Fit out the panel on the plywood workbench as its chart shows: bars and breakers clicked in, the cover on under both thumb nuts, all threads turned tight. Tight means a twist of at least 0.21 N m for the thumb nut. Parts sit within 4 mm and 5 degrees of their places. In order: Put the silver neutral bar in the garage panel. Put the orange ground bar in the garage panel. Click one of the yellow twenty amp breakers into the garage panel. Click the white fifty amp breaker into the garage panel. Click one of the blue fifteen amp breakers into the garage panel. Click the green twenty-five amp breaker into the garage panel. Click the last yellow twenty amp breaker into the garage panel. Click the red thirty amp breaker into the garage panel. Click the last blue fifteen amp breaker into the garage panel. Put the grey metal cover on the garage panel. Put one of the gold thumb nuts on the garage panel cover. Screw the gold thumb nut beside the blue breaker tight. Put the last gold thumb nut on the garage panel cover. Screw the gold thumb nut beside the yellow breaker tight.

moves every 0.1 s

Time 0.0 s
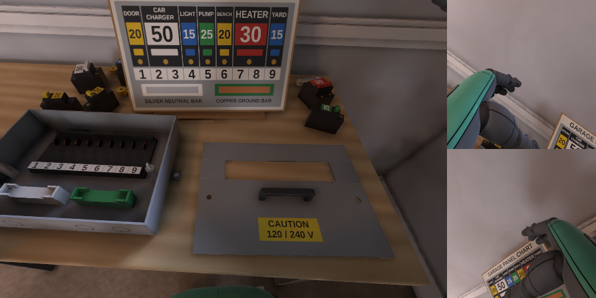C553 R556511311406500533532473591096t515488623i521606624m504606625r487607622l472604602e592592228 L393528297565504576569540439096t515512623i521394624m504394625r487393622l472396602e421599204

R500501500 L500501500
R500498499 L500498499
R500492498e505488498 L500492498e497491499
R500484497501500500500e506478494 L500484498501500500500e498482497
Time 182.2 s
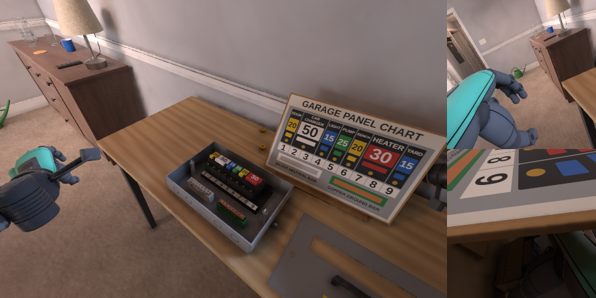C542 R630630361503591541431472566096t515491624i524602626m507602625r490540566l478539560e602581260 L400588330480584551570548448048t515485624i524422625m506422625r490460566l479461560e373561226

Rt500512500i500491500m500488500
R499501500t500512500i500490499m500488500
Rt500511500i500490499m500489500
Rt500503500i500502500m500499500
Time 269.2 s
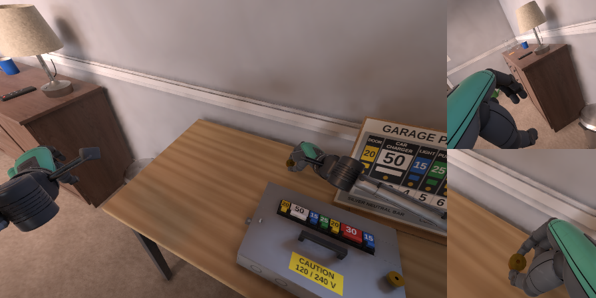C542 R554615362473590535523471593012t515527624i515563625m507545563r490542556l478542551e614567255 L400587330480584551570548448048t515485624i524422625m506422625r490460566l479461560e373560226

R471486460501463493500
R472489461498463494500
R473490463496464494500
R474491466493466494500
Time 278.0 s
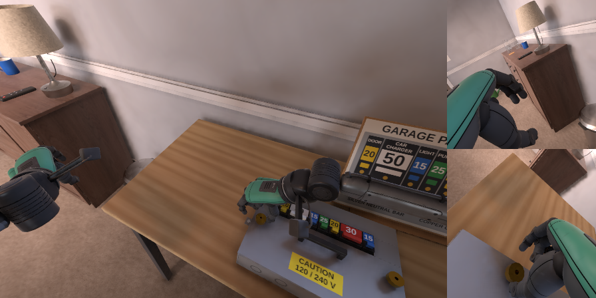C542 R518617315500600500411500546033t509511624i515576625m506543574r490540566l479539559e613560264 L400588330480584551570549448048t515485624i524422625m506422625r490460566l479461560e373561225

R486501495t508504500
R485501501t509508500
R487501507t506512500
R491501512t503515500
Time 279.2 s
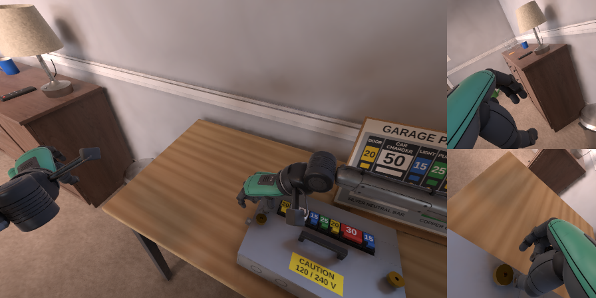C542 R518616320500600500411500546019t510525623i515576625m506543574r490540566l479539559e612561266 L400588330480584551570548448048t515485624i524422625m506422625r490460566l479461560e373561225

R504502487t501488501
R498502486t504490501
R493502487t506494501e501497500
R489501490t509498501
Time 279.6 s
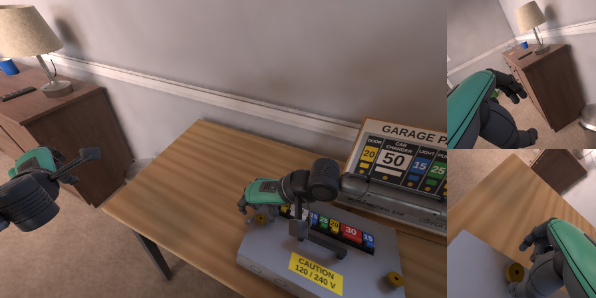C542 R518617315500600500411500546034t509511624i515576625m506543574r490540566l479539559e613560264 L400588330480584551570549448048t515485624i524422625m506422625r490460566l479461560e373561226

R486500496t509503501
R486501501t508507500
R487501507t506510500
R491501511t502513499
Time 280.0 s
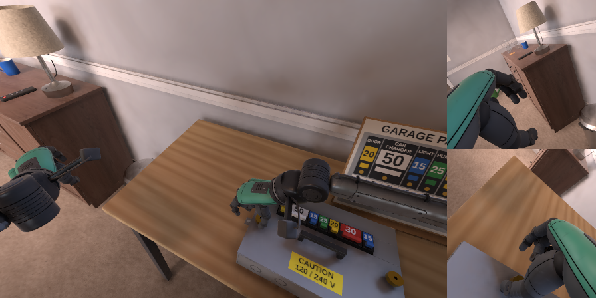C542 R513617316500600499411500546035t522509625i515576625m506543574r490540566l479539559e610562267 L400588330480584551570549448048t515485624i524422625m506422625r490460566l479461560e373561226

R496501515t498514499
R502501516t494512499
R508501516t492508499
R512502512t490502500
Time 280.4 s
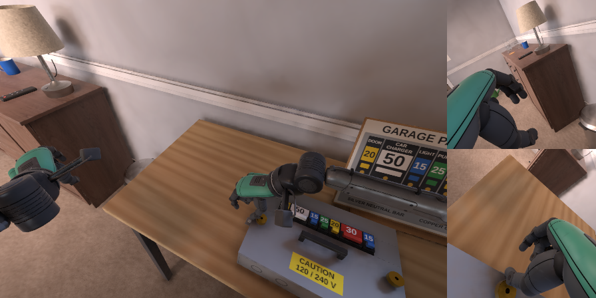C542 R514617320500600500411500546017t521528623i515576625m506543574r490540566l479539559e609563269 L401588330480584551570548448048t515485624i524422625m506422625r490460566l479461560e374561226

R515502506t489497501
R513502501t491493501
Rt494491501
R503502499t497490501
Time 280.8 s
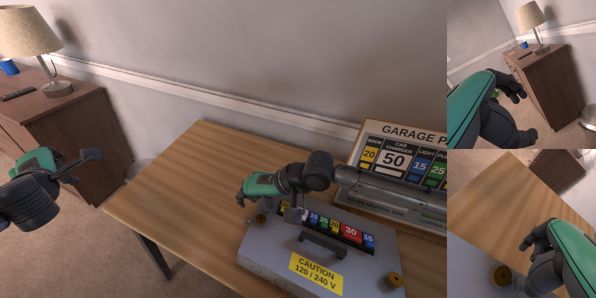C542 R517617321500600500411500546023t511522624i515576625m506543574r490540566l479539559e611561267 L400588330480584551570549448048t515485624i524422625m506422625r490460566l479461560e373561226

Rt501494501
Rt504497501
R500501500
R503501496t504500500
R505501491t504500500
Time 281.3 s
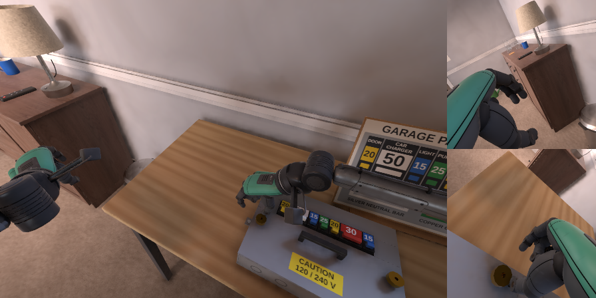C542 R518617321500600500411500546026t512519624i515576625m506543574r490540566l479539559e611561267 L400588330480584551570548448048t515485624i524422625m506422625r490460566l479461560e374561225

R504502487t505500500
R500501485t506498500
R495501486t508499500
R490501487t509501500
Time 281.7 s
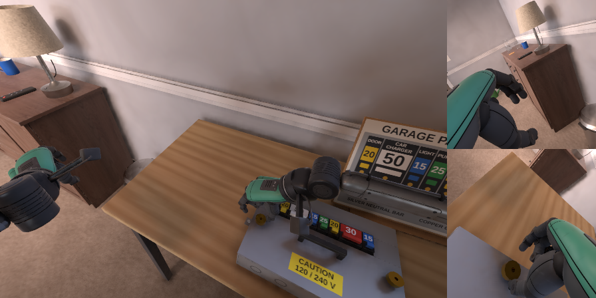C542 R519617316500600500411500546031t511514624i515576625m506543574r490540566l479539559e613559264 L400588330480584551570549448048t515485624i524422625m506422625r490460566l479461560e373561225

R486501492t509505500
R484501497t507508500
R486501505t504510500
R490501510t500511500
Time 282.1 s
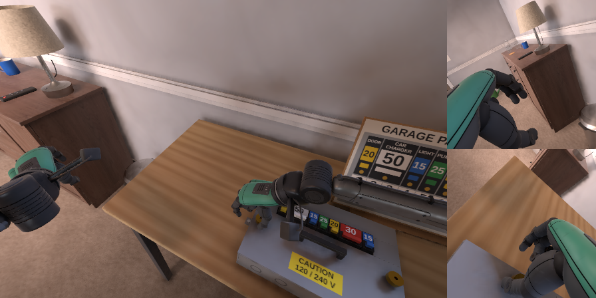C542 R514617315500600500411500546030t522514625i515576625m506543574r490540566l479539559e611562267 L400588330480584551570549448048t515485624i524422625m506422625r490460566l479461560e373561226

R495501513t497510499
R500501515t494508499
R505501514t492504499
R510501512t491499500
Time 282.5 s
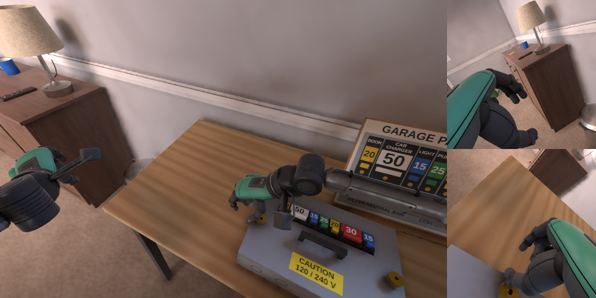C542 R513617319500600500411500546018t521527623i515576625m506543574r490540566l479539559e609563269 L401588330480584551570548448048t515485624i524422625m506422625r490460566l479461560e374561226

R514501508t491495501
R515502503t493492501
R513503496t495490501
R510502491t498489501
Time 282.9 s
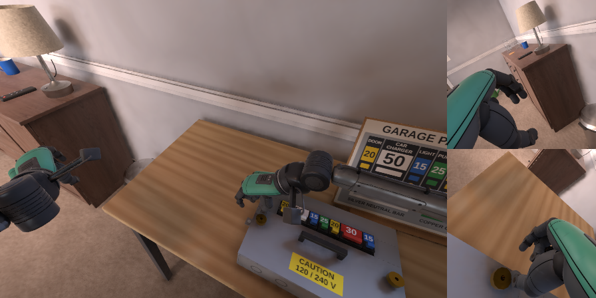C542 R518617321500600500411500546019t511525623i515576625m506543574r490540566l479539559e611561267 L400588330480584551570548448048t515485624i524422625m506422625r490460566l479461560e374561225

R506502487t501489501
R501501486t503490501
R495501486t506495501
R491501489t507499501
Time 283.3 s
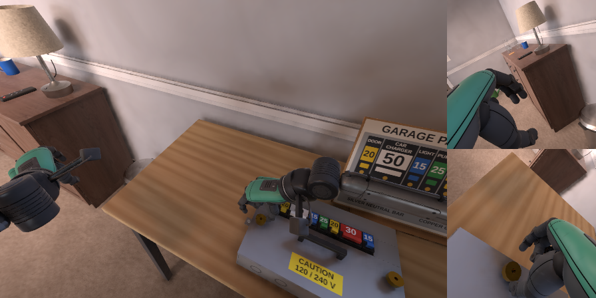C542 R518617316500600500411500546033t509512624i515576625m506543574r490540566l479539559e613560264 L400588330480584551570549448048t515485624i524422625m506422625r490460566l479461560e373561226

R488501494t508503501
R486501499t506506500
R486501504t506510500
R488500509t504514500
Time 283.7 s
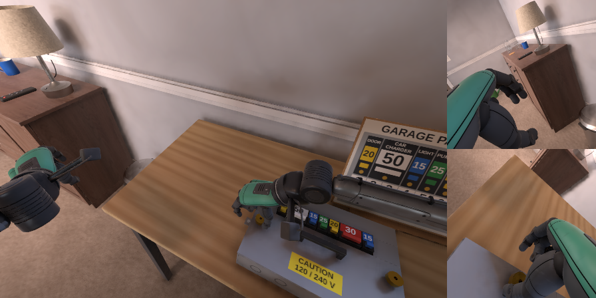C542 R514617315500600500411501546040t516504625i515576625m506543574r490540566l479539559e611562266 L400588330480584551570549448048t515485624i524422625m506422625r490460566l479461560e373561226

R492500513t502518499
R496500515t500524499e496498509
R500500516t497529498
R504500516t494533498
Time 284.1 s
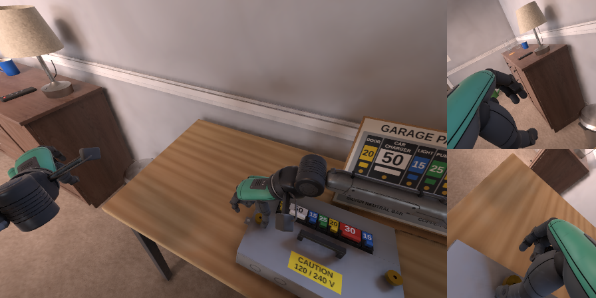C542 R514617318501600499411501546045t525499624i515576625m506543574r490540566l479539559e609562269 L400587330480584551570549448048t515485624i524422625m506422625r490460566l479461560e373561226

R508499514t493536497
R510499511t489539496
R509500506t486539495
R507500502t484537494
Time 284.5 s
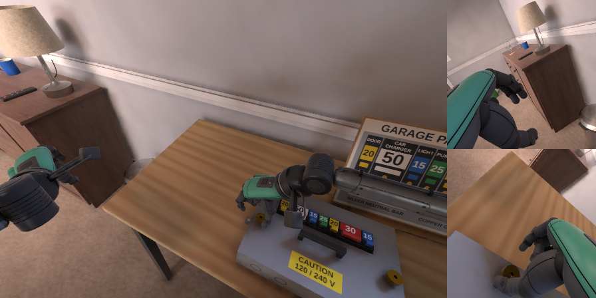C542 R518617319500600498412501547033t532511624i515576625m506543574r490540566l479539559e612560267 L400587330480584551570549448048t515485624i524422625m506422625r490460566l479461560e373560227

R504500499t482535493
R499499498t481531492
R494499498t482528492
R490499499t481526491
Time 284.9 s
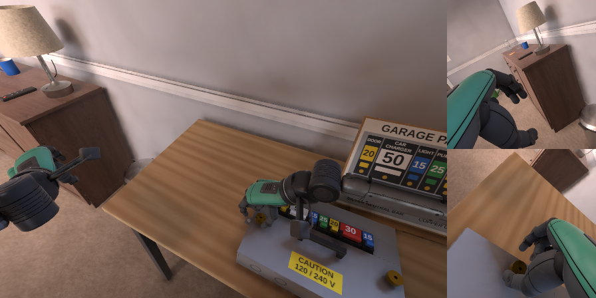C542 R519617315500600499411501546022t523522624i515576625m506543574r490540566l479539559e613559265 L400587330480584551570549448048t515485624i524422625m506422625r490460566l479461560e373560226

R486499502t483525491
R484499507t487524491
R484499512
R485499517t492528492
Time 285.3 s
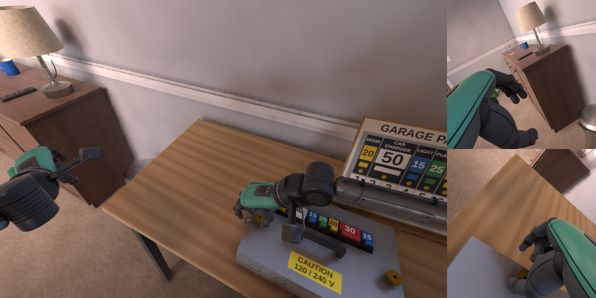C542 R515618313501600498412501547030t511514624i515576625m506543574r490540566l479539559e611561267 L400587330480584551570549448048t515485624i524422625m506422625r490460566l479461560e373561227

R489499521t493532492
R493499524t493536492
R499499525t492540491
R503499524t489543490
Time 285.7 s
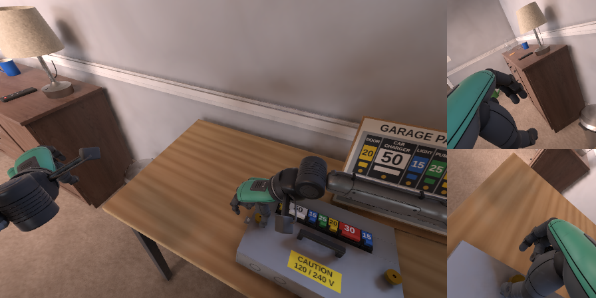C542 R514617317501600498412502547039t520506625i515576625m506543574r490540566l479539559e609563270 L400587330480584551570549448048t515485624i524422625m506422625r490460566l479461560e373561227

R507499521t485545489
R509500518t482545488
R507500517t481544488
hold
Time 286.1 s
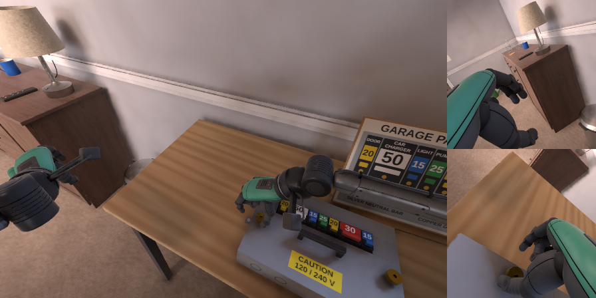C542 R517617318500600497412501547031t527513624i515576625m506543574r490540566l479539559e611561268 L400587330480584551570549448048t515485624i524422625m506422625r490460566l479461560e373561227

Rt479539488
Rt479538488
hold
R497499508t479537488
R492499490t479536489
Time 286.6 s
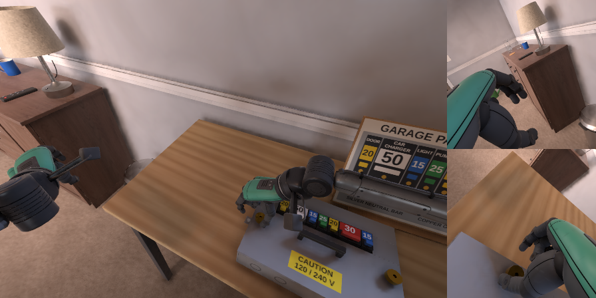C542 R517617317500600498412501547029t525516624i515576625m506543574r490540566l479539559e611561267 L400587330480584551570549448048t515485624i524422625m506422625r490460566l479461560e373561227

R484499485t479535489
R476498497t485532489
R474497515
R483500527t498506498
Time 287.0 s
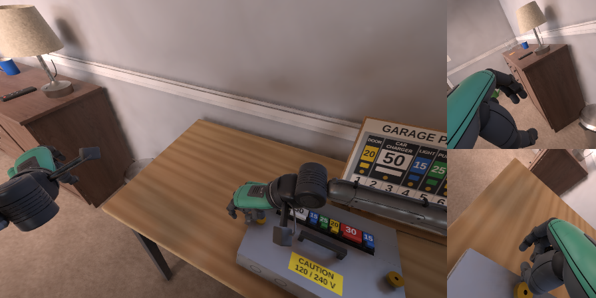C542 R510617314500600500412500547000t504547615i515576625m506543574r490540566l479539559e609564268 L400587330480584551570549448048t515485624i524422625m506422625r490460566l479461560e373560226

R497501528t507479508
R511501527t509473509
R521500520t509478506
R527501511e513486491
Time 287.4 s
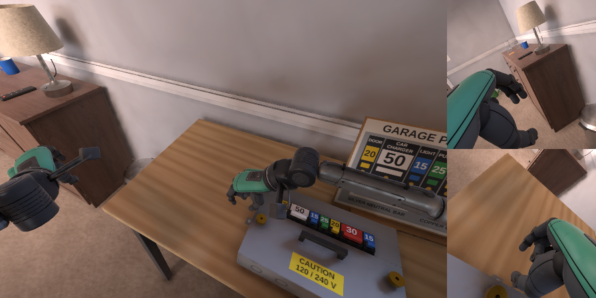C542 R513617324500600500411500546021t512523623i515576625m506543574r490540566l479539559e607564271 L400587330480584551570548448048t515485624i524422625m506422625r490460566l479461560e373560226

R527501499e516484486
R524501488
R517502478
R508503472
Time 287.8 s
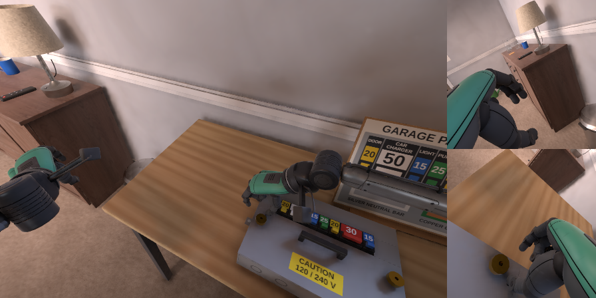C542 R522617321500600500411500546026t515519624i515576625m506543574r490540566l479539559e614558264 L400588330480584551570548448048t515485624i524422625m506422625r490460566l479461560e373561226

R501503475
hold
hold
hold
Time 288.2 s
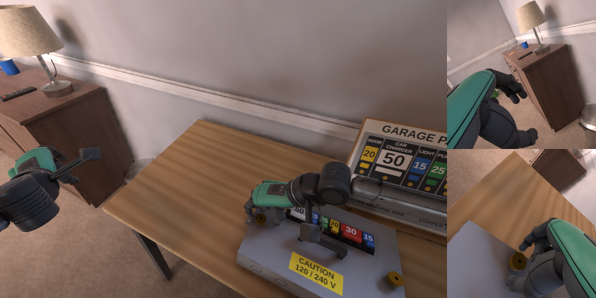C542 R523617314500600500411500546026t515518624i515576625m506543574r490540566l479539559e616557261 L400588330480584551570548448048t515485624i524422625m506422625r490460566l479461560e373561226

R500501500
Rt500503500i500498500
Rt500505500i500496500
Rt500505500i500496500
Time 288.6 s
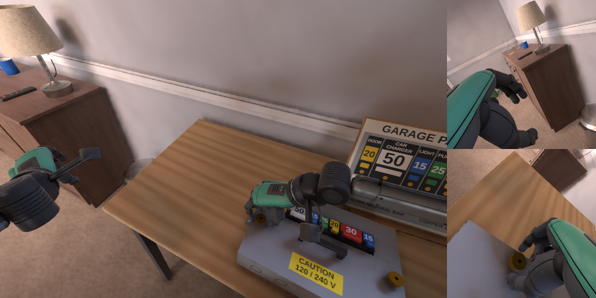C542 R522617314500600500411500546021t515522624i515573625m506543574r490540566l479539559e616557261 L400588330480584551570548448048t515485624i524422625m506422625r490460566l479461560e373561226

Rt500504500i500496500
Rt500503500i500496500
Rt500503500i500496500
Rt500503500i500496500
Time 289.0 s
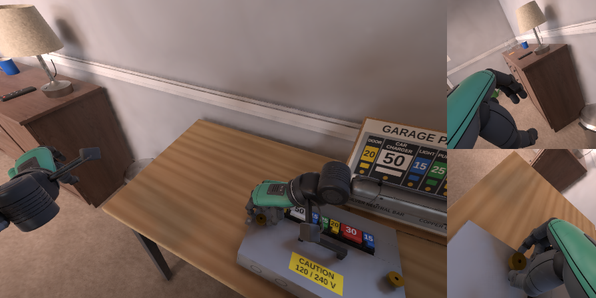C542 R523617314500600500411500546015t515526624i515569625m506543574r490540566l479539559e616557261 L400588330480584551570548448048t515485624i524422625m506422625r490460566l479461560e373561226

Rt500503500i500496500
Rt500504500i500495500
Rt500504500i500495500
Rt501507498i501492498
Rt503525491i504476490m500500498r500500498l500500498
Rt505540480i507462479m500500497r500500497
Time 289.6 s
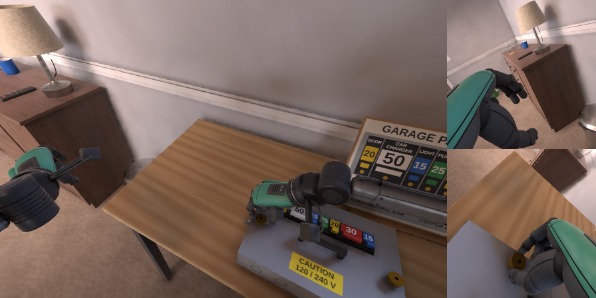C542 R523617314500600500411500546011t515528624i516565625m506543574r490540566l479539559e616557261 L400588330480584551570548448048t515485624i524422625m506422625r490460566l479461560e373561226

Rt506544476i508458475m500500497r500500497l501500497
Rt506544476i508458475m500500497r500500497
Rm500500497r500500497l501501498
R500501500500502500500m500500497r500500497l500500498
